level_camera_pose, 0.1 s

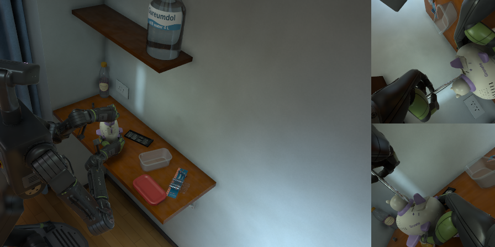R -221 1190 1300, -30 19 93, 95 1 31, 73, tips 15 3 125, 21 93 125, 4 90 125, -12 85 121, -28 104 102. L -221 1027 1322, 6 21 98, -99 -10 9, 0, tips 18 -37 106, 19 -54 107, 7 -45 63, -10 -43 56, -22 -42 51. Base. Camera 1271, 9 62 78, 99 -14 0
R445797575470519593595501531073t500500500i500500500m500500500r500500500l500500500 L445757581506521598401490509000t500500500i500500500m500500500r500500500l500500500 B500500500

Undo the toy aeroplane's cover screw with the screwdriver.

R445798575470520593595501531058t503554487i499463496m501481497l500501499 L445757581512520597401491514000t502488495i504515487m500500499
